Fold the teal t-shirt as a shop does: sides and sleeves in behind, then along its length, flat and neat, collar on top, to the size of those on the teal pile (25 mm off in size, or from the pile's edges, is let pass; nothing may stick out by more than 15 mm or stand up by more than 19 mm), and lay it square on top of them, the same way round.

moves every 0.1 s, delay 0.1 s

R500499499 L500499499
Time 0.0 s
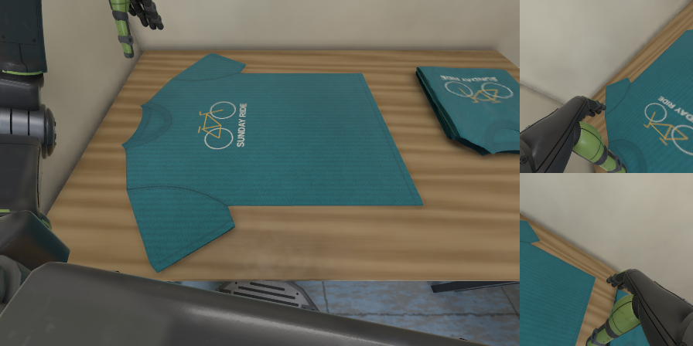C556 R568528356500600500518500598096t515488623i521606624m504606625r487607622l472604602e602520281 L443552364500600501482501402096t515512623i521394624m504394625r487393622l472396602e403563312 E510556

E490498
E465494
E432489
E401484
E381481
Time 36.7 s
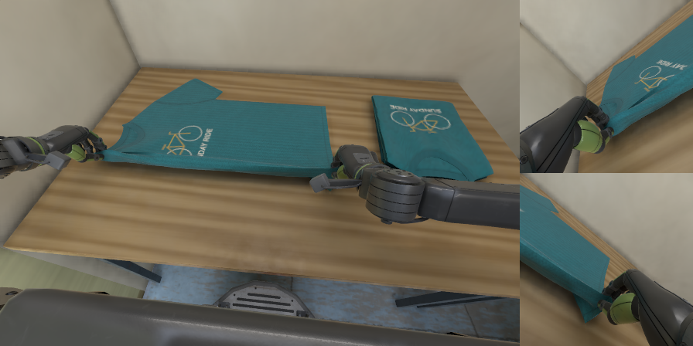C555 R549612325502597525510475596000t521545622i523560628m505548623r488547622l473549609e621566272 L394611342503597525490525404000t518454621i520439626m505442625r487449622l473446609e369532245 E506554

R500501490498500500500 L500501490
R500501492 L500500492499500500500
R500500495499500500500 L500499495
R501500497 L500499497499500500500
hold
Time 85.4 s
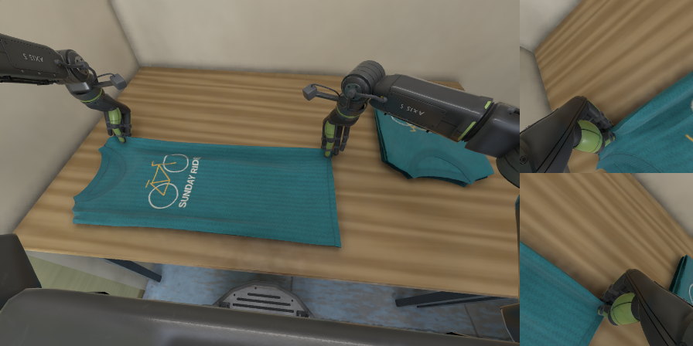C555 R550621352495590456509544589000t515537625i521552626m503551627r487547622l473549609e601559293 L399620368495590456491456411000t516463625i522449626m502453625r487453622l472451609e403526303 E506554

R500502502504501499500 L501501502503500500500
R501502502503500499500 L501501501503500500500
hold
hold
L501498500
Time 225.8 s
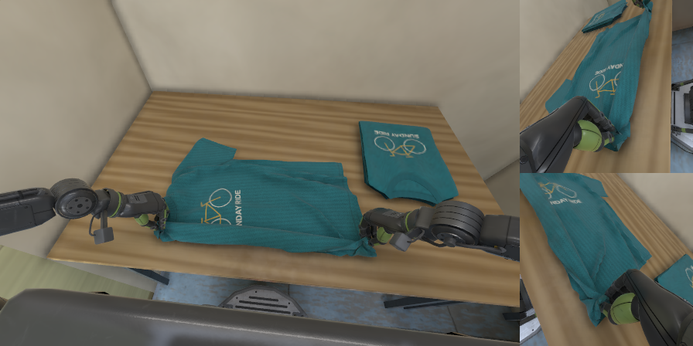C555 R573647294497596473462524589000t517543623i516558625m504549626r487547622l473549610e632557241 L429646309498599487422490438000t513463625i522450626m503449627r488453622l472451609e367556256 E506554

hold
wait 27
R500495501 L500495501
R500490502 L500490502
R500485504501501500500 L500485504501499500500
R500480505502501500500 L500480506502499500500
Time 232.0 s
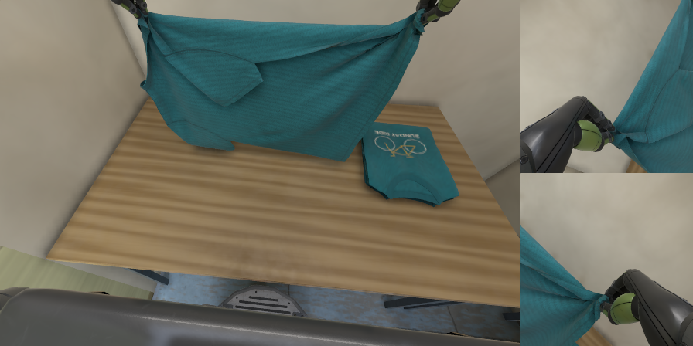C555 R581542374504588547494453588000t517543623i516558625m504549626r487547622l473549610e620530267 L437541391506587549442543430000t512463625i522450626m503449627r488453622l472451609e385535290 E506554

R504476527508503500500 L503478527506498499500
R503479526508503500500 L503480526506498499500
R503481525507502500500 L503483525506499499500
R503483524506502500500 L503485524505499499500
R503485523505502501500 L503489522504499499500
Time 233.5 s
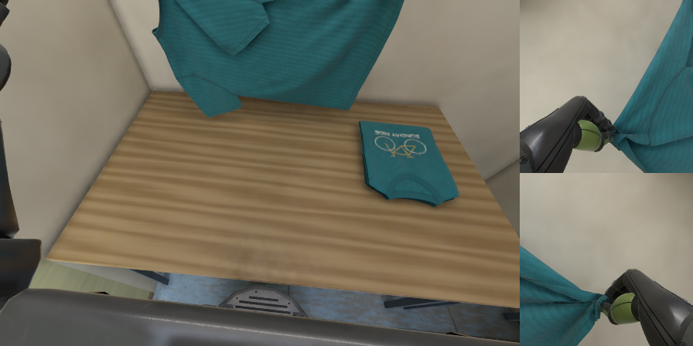C555 R585523406506577563500437577000t517543623i516558625m504549626r487547622l473549610e601526286 L440526423507577563446556438000t512463625i522450626m503448628r488453622l472451609e411531310 E506554

hold
R500499498501500500500
hold
hold
hold
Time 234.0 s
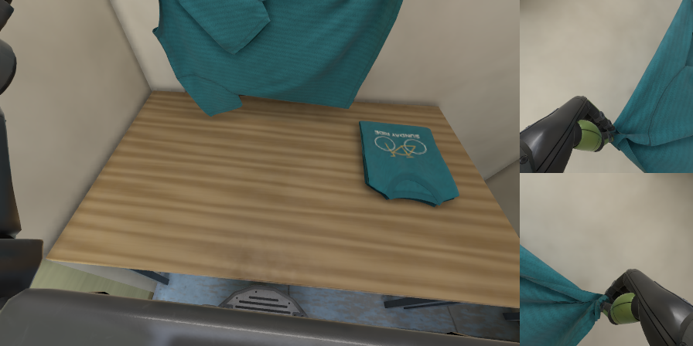C555 R585523407507577564500436577000t517543623i516558625m504549626r487547622l473549610e601526287 L440526423507577563446556438000t512463625i522450626m503448628r488453622l472451609e413531310 E506554

hold
R500498497 L500498497
L500498496
R500498497
hold
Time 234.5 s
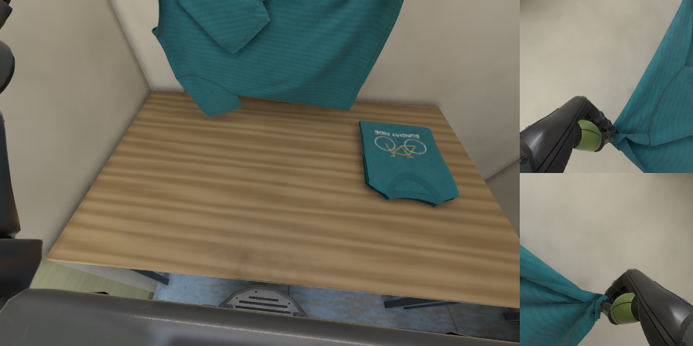C555 R585523407507577564500436577000t517543623i516558625m504549626r487547622l473549610e601526286 L440526423507577563446556438000t512463625i522450626m503448628r488453622l472451609e412531310 E506554

hold
hold
hold
hold
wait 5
R500500496 L500499495
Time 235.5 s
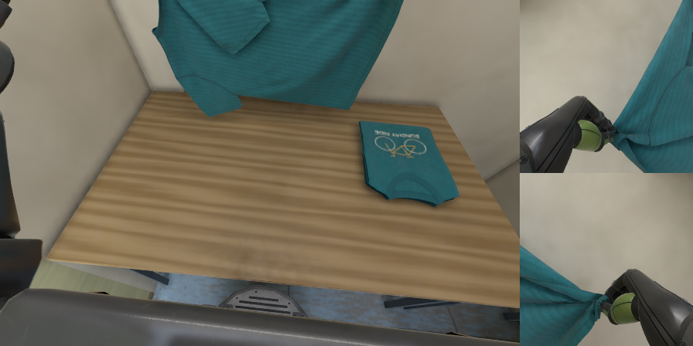C555 R585523407507577564500436577000t517543623i516558625m504549626r487547622l473549610e601526286 L440526423507577563446556438000t512463625i522450626m503448628r488453622l472451609e412531310 E506554

R499502493499500500500 L500501493
R499503491 L499502490499500500500
R500503489499500500500 L498503488e490499495
R499505487498499499500 L499504486499499500500
R498507485497499500500 L499506485498499500500
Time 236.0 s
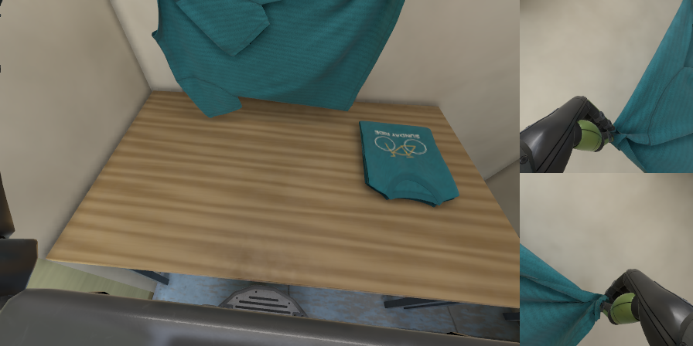C555 R585525403507578563500437578000t517543623i516558625m504549626r487547622l473549610e605526284 L440528419507578562446555437000t512463625i522450626m503448628r488453622l472451609e405531306 E506554

R498509483497500500500 L499508483497500500500
R499510482497500500500 L498509481497500500500
R499512480497499500500 L498511479497500501500
R498513478496499500500 L498512478497500501500
R498515477495498499500 L498513476496501500500
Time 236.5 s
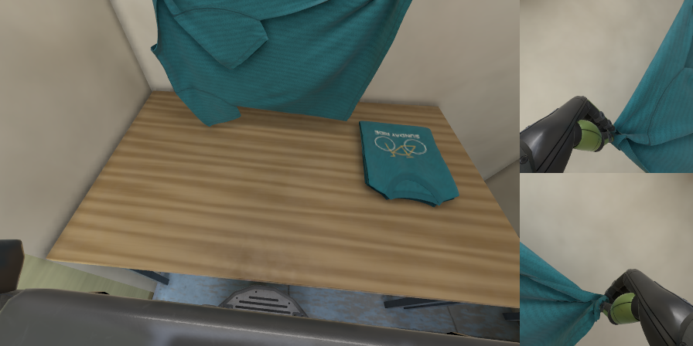C555 R584532394506581558499442581000t517543623i516558625m504549626r487547622l473549610e612528277 L439534410506581558446552434000t512463625i522450626m503448628r488453622l472451609e396533300 E506554

R498516476494498499500e510501488 L498515475495501501500
R499518476493498499500e510501487 L498517476495501501500
R498519476493497500500 L498518476495501501500
R499519477493497500500 L497519476495501501500
R499519477494498499500 L498519476495501501500
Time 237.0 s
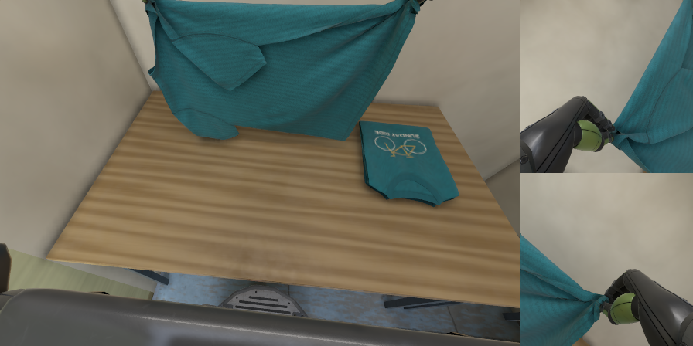C555 R582541383505587550495450587000t517543623i516558625m504549626r487547622l473549610e617529272 L438542399506585552444546431000t512463625i522450626m503448628r488453622l472451609e388536294 E506554

R498519476494498499500 L498519477495501501500e489504488
R498519476493497500500 L498519477495502501500e490503488
R499520477493497500500 L498519477495502501500
R498520477493498499500 L498520477494501501500
R498519477493498499500 L497519477495501502500
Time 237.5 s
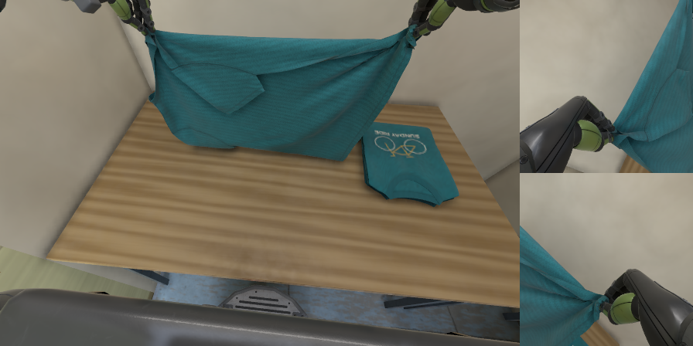C555 R581554369504592538490462592000t517543623i516558625m504549626r487547622l473549610e622533264 L436555385505590543441537428000t512463625i522450626m503449628r488453622l472451609e380540286 E506554

R498520477493498500500 L497520477495501502500
R499520477493498500500 L498519477495501501500
R499519477493497500500 L498519477495501501500
R498519477493497500500 L498519476494502501500
R498520477493497500500 L498519476494502501500
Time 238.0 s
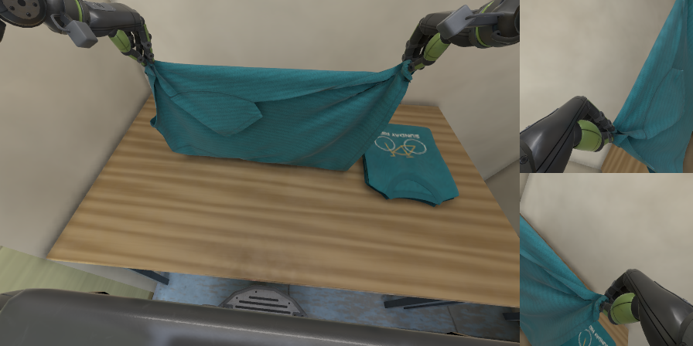C555 R580565357503596526486474596000t517543623i516558625m504549626r487547622l473549610e626537258 L435566373504594534439529426000t512463625i522450626m503449628r488453622l472451609e375544279 E506554

R498519477492496500500 L498518477495502501500
R499519477492496500500e504502491 L497518477495502501500
R499519477492497500500 L497519476494503501500
R499519477493497501500 L498519476494503501500i496526486
R498520477492497501500 L498518477495502501500
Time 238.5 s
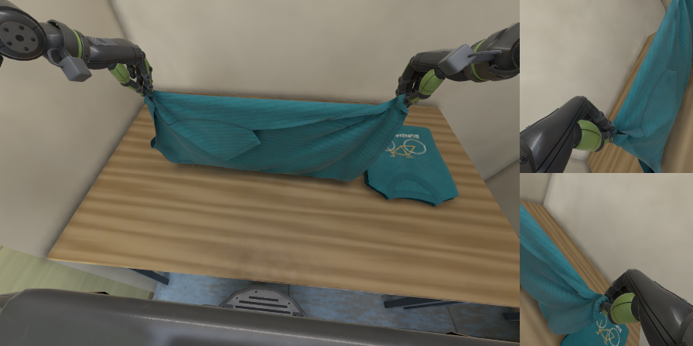C555 R578577344501599512480488597000t517543623i516558625m504549626r487547622l473549610e629540253 L434578360503597524435520427000t512463625i522450625m503449628r488453622l472451609e372548271 E506554

R498518478492497500500 L498517477495502501500
R499517479493497500500 L498516479495502501500
R499516481494497500500 L498515481496502501500
R499514483495497500500 L498513483496501501500
R499511485495498500500 L499511485496501501500
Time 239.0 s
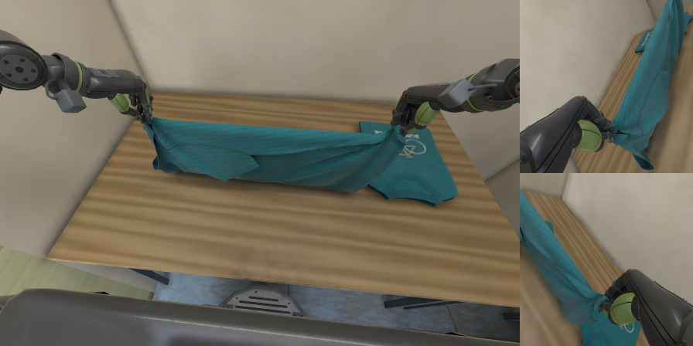C555 R577587333500600500474500597000t517543623i516558625m504549626r487547622l473549610e630543249 L432587349502599516432513428000t512463625i522450625m503449628r488453622l472451609e369550265 E506554

R499509488496498500500 L499509487497501501500
R499507490497498500500 L499507490498501501500
R500505492498499501500 L499505492499501500500
R500504494498500500500 L500503494499501500500
L500501496
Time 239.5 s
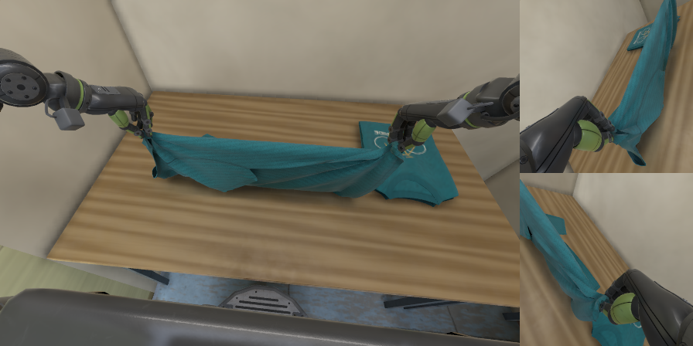C555 R576591328499600494471505596000t517543623i516558625m504549626r487547622l473549610e631544247 L432592344501599512431509429000t512463625i522450625m503449627r488453622l472451609e368551263 E506554

hold
hold
hold
hold
hold
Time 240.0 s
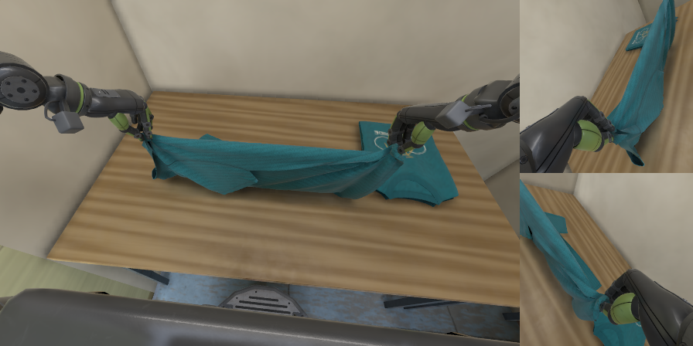C555 R576592327500600493472507596000t517543623i516558625m504549626r487547622l473549610e631544248 L432593343501599511430509429000t512463625i522450625m503449627r488453622l472451609e368551262 E506554

L501499500
hold
hold
R501499499
hold
hold
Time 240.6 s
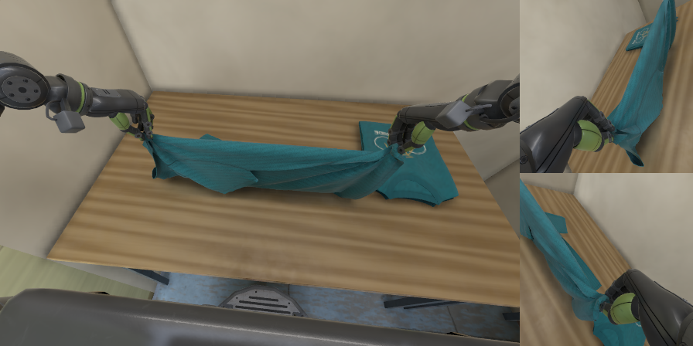C555 R576592327500600493472507596000t517543623i516558625m504549626r487547622l473549610e631544247 L432593343501599511430509429000t512463625i522450625m503449627r488453622l472451609e368551263 E506554

R500499500 L500498500
R500499502 L500498502 B498500500
R501499504 L500499504 B495500500
R501498505 L501499505 B493500500
R501498505 L501498505 B492500501
R501498508 L501498508 B490500501
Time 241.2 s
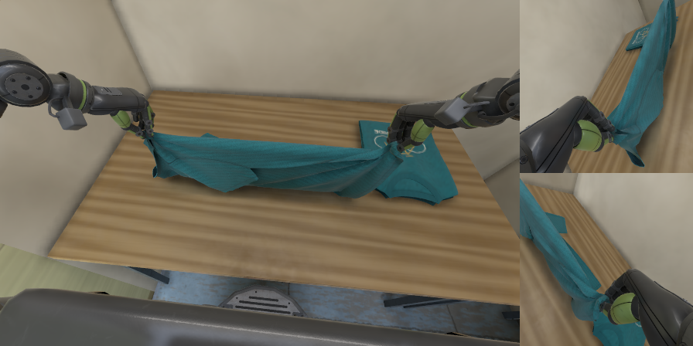C555 R577592330500600493472507596000t517543623i516558625m504549626r487547622l473549610e630544249 L432592346501599511430509429000t512463625i522450625m503449627r488453622l472451609e369551264 E506554

R502499511 L501499511 B488500500
R502499512 L501499512 B487500500
R502499513 L502499513 B486500500
R501499513e495494511 L502499514e505494515 B486500500
R501499514 L502499514 B485500500
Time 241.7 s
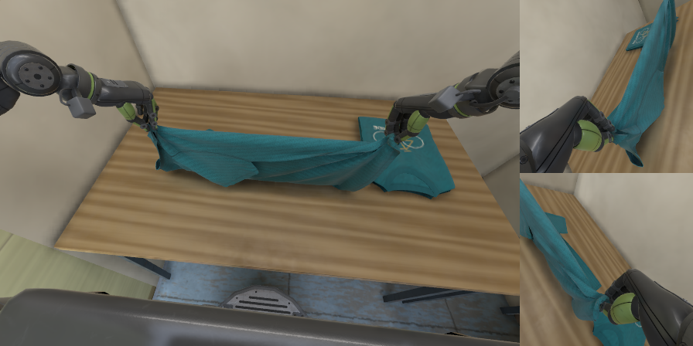C555 R578592336500600493472507596000t517543623i516558625m504549626r487547622l473549610e628542254 L433593353502599511430509429000t512463625i522450625m503449627r488453622l472451609e371549271 E506554

R502498515 L501498515 B484500500
R502499514 L502499514 B484500500
R502499513 L502498514 B484500500
R502499514 L501499514 B485500501
R502498513 L502499513 B486500501
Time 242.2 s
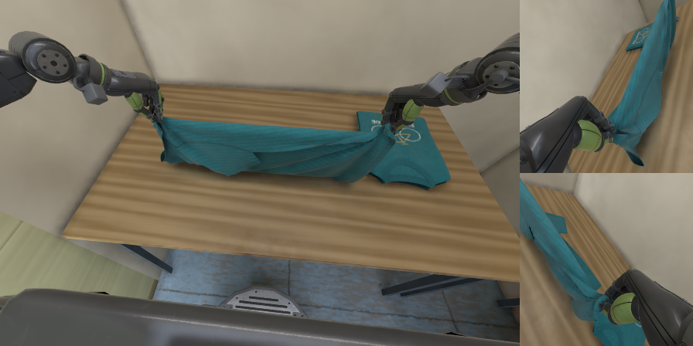C555 R578592345500600493472507596000t517543623i516558625m504549626r487547622l473549610e626541260 L434592361501599511430509429000t512463625i522450625m503449627r488453622l472451609e375548278 E506554

R502499513 L502499513 B487500500
R502499511 L501499511 B488500500
R501499509 L501498509 B489500500
R501499507 L501498507 B491500500
R501499506 L501498506 B492500500
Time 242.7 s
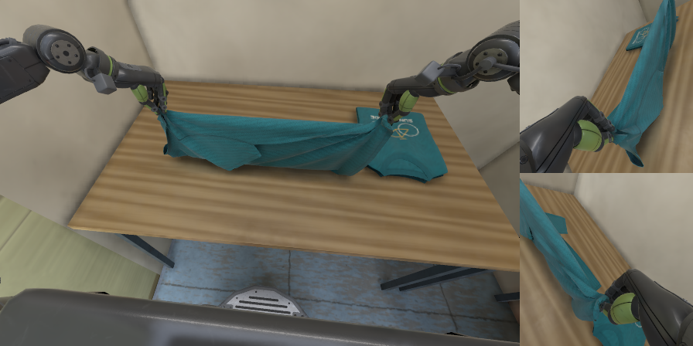C555 R579592351500600493471507596000t517543623i516558625m504549626r487547622l473549610e624541265 L435592368502599511430509429000t512463625i522450625m503449627r488453622l472451609e377548283 E506554

R501499505 L501499505 B494500500
hold
L500499500 B499500500
R500499500 L500499500
hold
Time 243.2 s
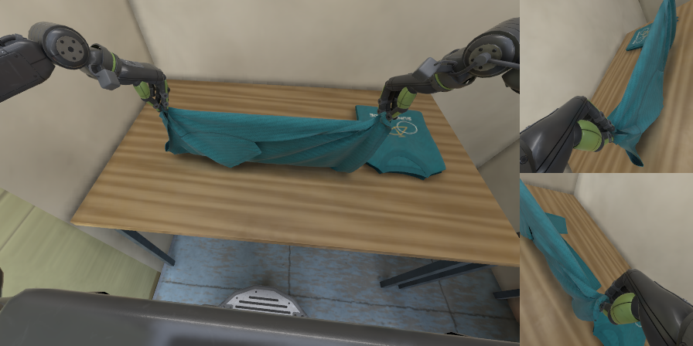C555 R580592354500600493472507596000t517543623i516558625m504549626r487547622l473549610e623541267 L435592370502599511430509429000t512463625i522450625m503449627r488453622l472451609e378548285 E506554

hold
hold
hold
R500499499
hold
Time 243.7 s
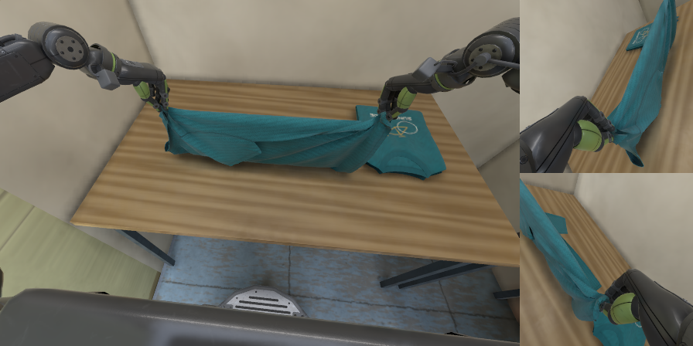C555 R579592353500600493472507596000t517543623i516558625m504549626r487547622l473549610e623541267 L435592370501599511430509429000t512463625i522450625m503449627r488453622l472451609e378548284 E506554

hold
hold
hold
hold
hold
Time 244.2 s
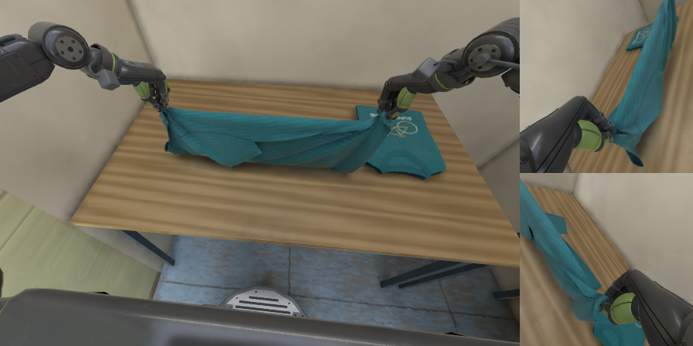C555 R579592354500600493472507596000t517543623i516558625m504549626r487547622l473549610e623541267 L435592370501599511430509429000t512463625i522450625m503449627r488453622l472451609e378548284 E506554

hold
hold
hold
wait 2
R500501496 L500501496
R500503493 L500503494499500500500
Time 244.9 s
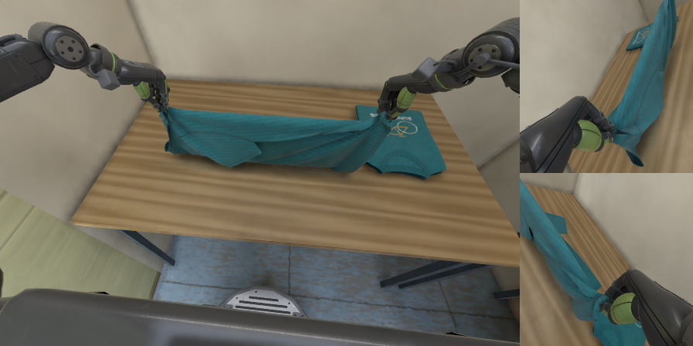C555 R579592353500600493472507596000t517543623i516558625m504549626r487547622l473549610e623541266 L435592370502599511430509429000t512463625i522450625m503449627r488453622l472451609e378548284 E506554

R500505490499500500500 L499505490498501500500
R499508487 L498507487498501501500
R499511484498501500500 L498509484497501501500
R499513481 L498512481496501500500
R499515478498500501500 L498514479496502500500
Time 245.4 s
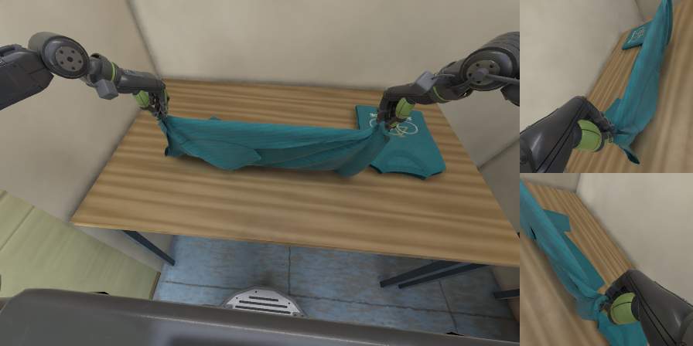C555 R579597347500600491472509596000t517543623i516558625m504549626r487547622l473549610e626543262 L434597363501600507429505430000t512463625i522450625m503449627r488453622l472451609e376549280 E506554

R498517476498500501500 L497516476496502501500
R498519474498501500500 L497518474495502501500
R498521474497501500500 L498519474495502501500
R498522474497500501500 L498521474495502501500
R498521475497499501500 L497521475496502500500
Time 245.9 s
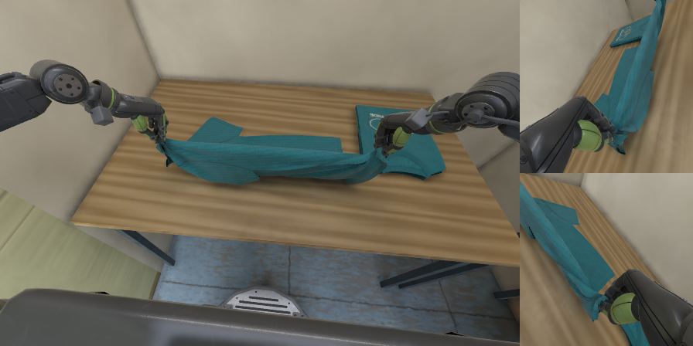C555 R577608334499599487473512595000t517543623i516558625m504549626r487547622l473549610e629548255 L433607350500600498427499432000t512463625i522450625m503449627r488453622l472451609e372552274 E506554

R498521474497498501500 L497521474496502500500
R498521474496498501500 L497521474497502500500
R498522474496498501500 L497521474497502500500
R498522475497498500500 L498522474497503500500
R498522476497497501500e501504492 L498522476497503500500
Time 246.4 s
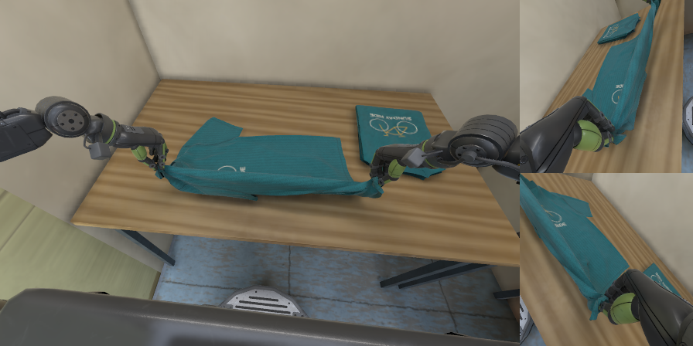C555 R576620320498598481469518594000t517543623i516558625m504549626r487547622l473549610e631552248 L431620337499600492424494435000t512463625i522450625m503449627r488453622l472451609e369555266 E506554

R498523476496497501500e502503493 L497523476497502501500
R498524477497498501500e501505494 L497524476498501501500
R498525477498499500500 L498524477498501500500
R498523478498499500500 L498523478
R498523480 L498523480
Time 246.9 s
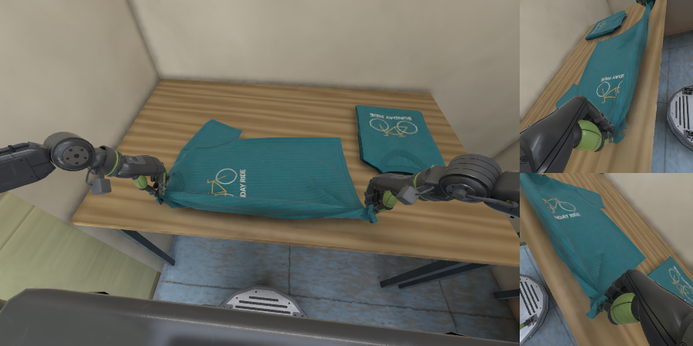C555 R574633308498597476466522591000t517543623i516558625m504549626r487547622l473549610e632554244 L430633324499599488422491438000t512463625i522450625m503449627r488453622l472451609e368556261 E506554

R498522483499500501500 L498521483499500500500
R499519485499500501500 L499518485
R500515488499499500500 L499516487
R499512490499499500500 L499513490
R499509493 L499509492
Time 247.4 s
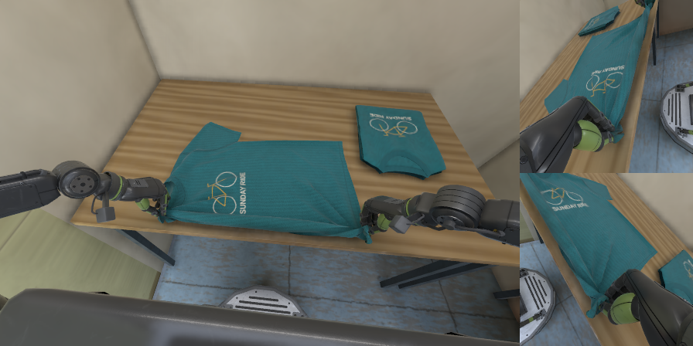C555 R573644300497596473464524590000t517543623i516558625m504549626r487547622l473549610e632557243 L429644316499599486422490438000t512463625i522450625m503449627r488453622l472451609e368557260 E506554

R500507495 L500506494
L500502497
R500500498
hold
L500499499
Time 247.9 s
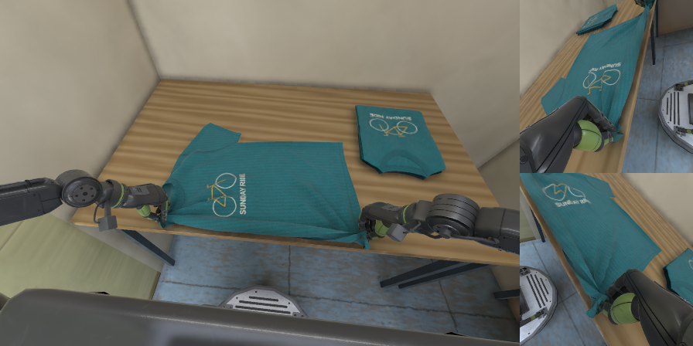C555 R573647298497596473464524590000t517543623i516558625m504549626r487547622l473549610e632558243 L429647315499599487422490438000t512463625i522450625m503449627r488453622l472451609e368557260 E506554

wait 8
Rt504536477m502487492r500501500l499501500 Lt509453473i496525486m502515491r500499500
Rt501520489i503488495m500501498r499510501l497510502 Lt506471487i498510495m501503496r499490502l497491502
Rt498489500i503509500m500522501r499528502l497526502 Lt503503498i500484501m500482499r499476502l497477503
R501499499t497468502i504524501m500535502r498533500l501533499 Lt503527500i500468500m500471499r499467501l499470501
Rt497462502i503526501m501526500r501523499 Lt503534500i500472499m501476499r501478499l503474498
Rt499475500i502517500m501515498r502512498 Lt501525500i499480499m501483499r501491498
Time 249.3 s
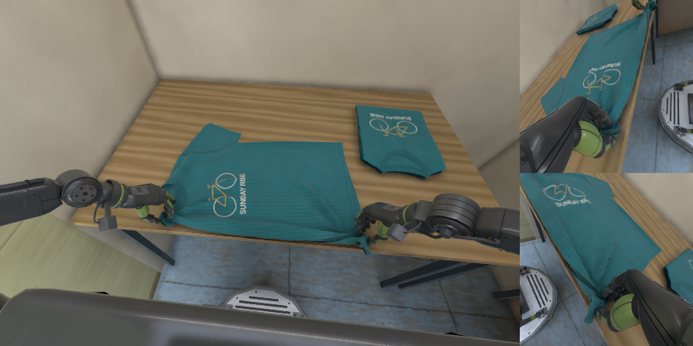C555 R573647298497596473464524590047t515517625i520579626m503579627r486580623l472582610e632558243 L429647315498599486422490438046t515483625i521423626m504423626r487421623l470420611e368557260 E506554

Rt500492499i501505499l501505499 Lt500508499i500493499m500493499r501494498l502493498
Lr500495499
Rl500501500
hold
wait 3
L499499500
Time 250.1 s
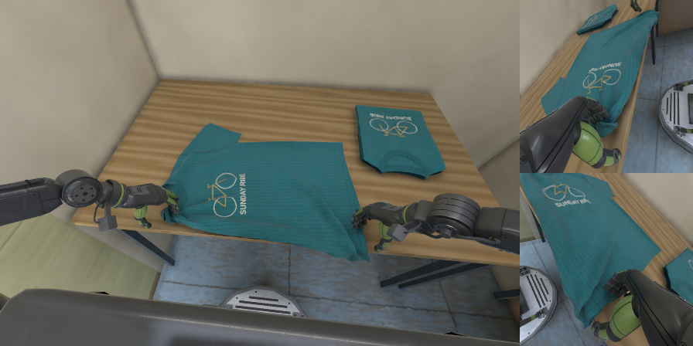C555 R573647298497596473464524590060t515509624i521584625m504584625r488585622l472587609e632558243 L429646315498599487422490438060t515491624i521416625m504416625r488415622l472413609e368557260 E506554

R501498500 L499498500
L499497500
R502497500 L499497500
R502497500 L499497501
R502496500 L499496501
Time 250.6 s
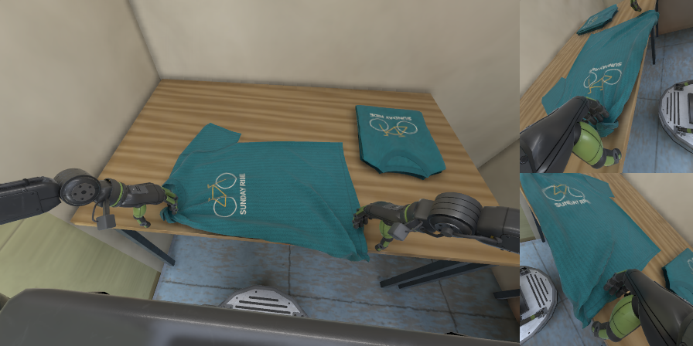C555 R574646299497596473464524590060t515509624i521584625m504584625r488585622l472587609e632557243 L428646315498599487422490438061t515491624i521416625m504416625r488415622l472413609e368557260 E506554

R502495501 L498495501
R502493501 L498493501500499500500
R504489502501501499500 L497489502501497500500
R504484502502502499500 L497484503501496501500
R505480502503503499500 L496480505501495501500
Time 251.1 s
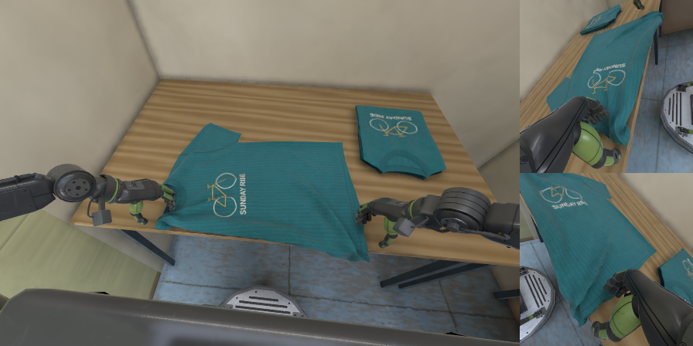C555 R575642300497597474466523591060t515509624i521584625m504584625r488585622l472587609e633557241 L427642316499599487424491436061t515491624i521416625m504416625r488415622l472413609e367557258 E506554

R505478504503503499500 L495478505501495500500
R504481506503502499500 L495481507502494500500
R502486508503502499500 L496486509502493501500
R502492514503504499500 L498492513502491501500
R501496520504505499500 L499496517502489501500
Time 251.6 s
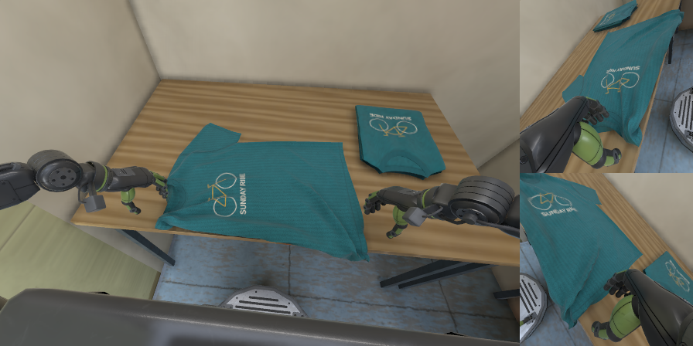C555 R578633305498598480472518594060t515509624i521584625m504584625r488585622l472587609e633555238 L425633322499600490433492426061t515491624i521416625m504416625r488415622l472413609e367555254 E506554

R500498528504506499500 L499498521502488501500
R499498534504506499500e496496528 L500498525502488501500
R499498538505506498500 L500498528502488501500
R499498541505505498500 L501498529503487501500
R498499541504505498500 L501499529503487501500e506500524
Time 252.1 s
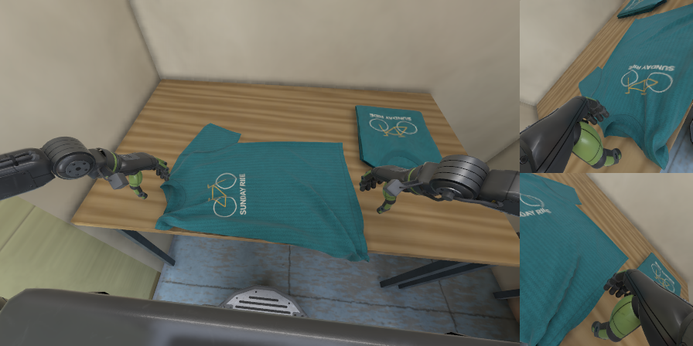C555 R578632322499599488482512598060t515509624i521584625m504584625r488585622l472587609e631554249 L424632334499600493450494414061t515491624i521416625m504416625r488415622l472413609e368556261 E506554

R498498540505506499500 L502498529503488501500
R498498537505506499500 L503498527503488501500
R498499535504505499500 L503500524502488501500
R498501532503504499500 L503500523502490501500
R498503531503504500500 L503502523502491500500
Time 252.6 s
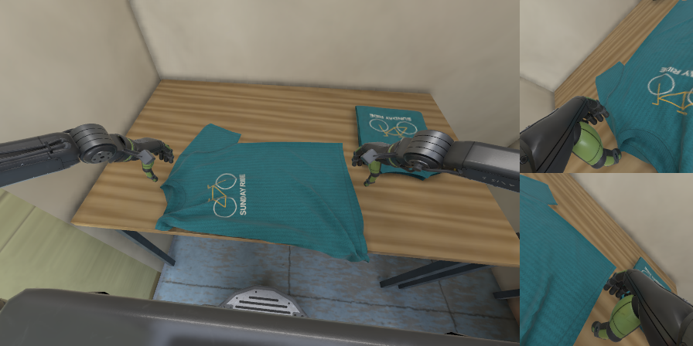C555 R577633343500600494491506599060t515509624i521584625m504584625r488585622l472587609e625556265 L426633349499600497471497404061t515491624i521416625m504416625r488415622l472413609e372557272 E506554

R498505530503504500500 L503505522502491500500
R498506529502504500500 L503506521502491500500e511502521
R498506527502503500500e485502521 L503506519501492500500
R498506524502503500500 L502506517501493500500
R498505520502503500500 L502506514502494500500
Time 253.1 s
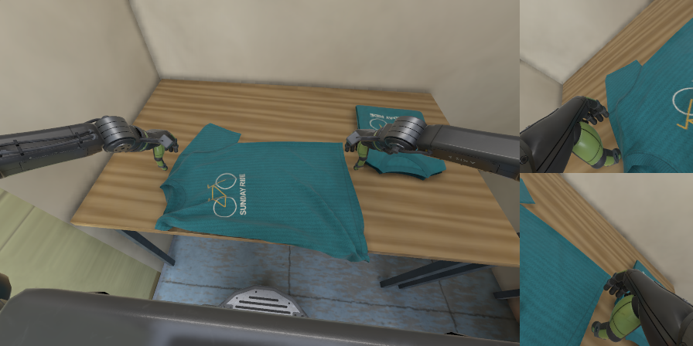C555 R576636361500600498499502600060t515509624i521584625m504584625r488585622l472587609e616558278 L427636362500600499488499401061t515491624i521416625m504416625r488415622l472413609e378559284 E506554

R498506517502502500500 L502505512502494500500
R499505514502502500500 L503505510501495500500
R499504511 L502504508501497500500
R499503508501501500500 L501502505501498500500
R499502505 L502501503500498500500
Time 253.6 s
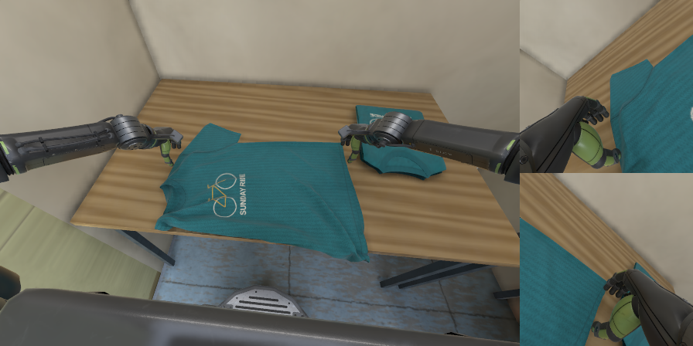C555 R575639369500600500502500600060t515509624i521584625m504584625r488585622l472587609e611561284 L428639368501600500496501400061t515491624i521416625m504416625r488415622l472413609e382562289 E506554

L501500501
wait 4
R501499499
hold
hold
R501499498
R501501498 L500500497
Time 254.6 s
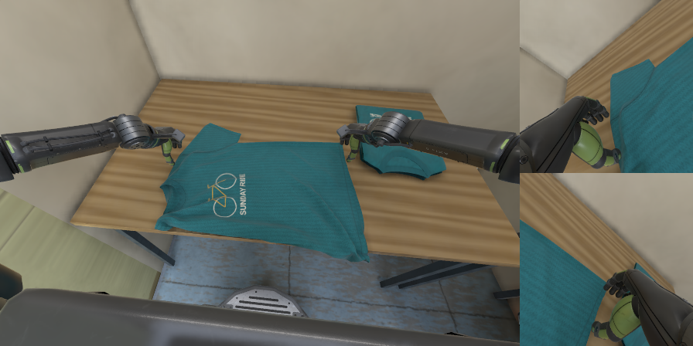C555 R575640369500600501502499600060t515509624i521584625m504584625r488585622l472587609e611561284 L429640368500600500497500400061t515491624i521416625m504416625r488415622l472413609e382562289 E506554

R502504498 L500502496501499500500
R502507498 L500506494
R503510498 L500508493501499501500
R502512498500501500500 L500510492500498501500
R502512497 L500510493500498500500
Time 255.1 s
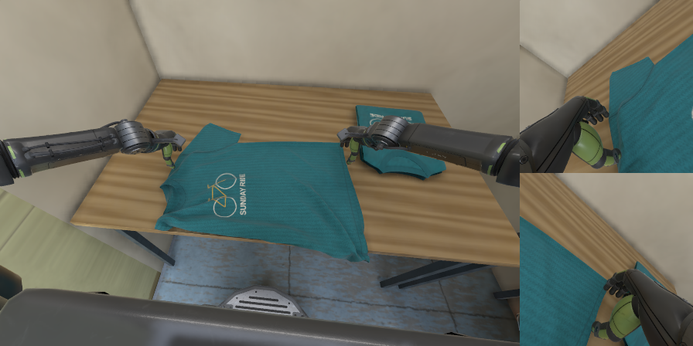C555 R576644369500600500502500600060t515509624i521584625m504584625r488585622l472587609e611563284 L428643366500600501499501400061t515491624i521416625m504416625r488415622l472413609e382564288 E506554

R502511498501500500500 L500511495
R501512498 L500512496501499500500
R500513498 L500512497
R501512498 L500512498
R501509499 L501510499
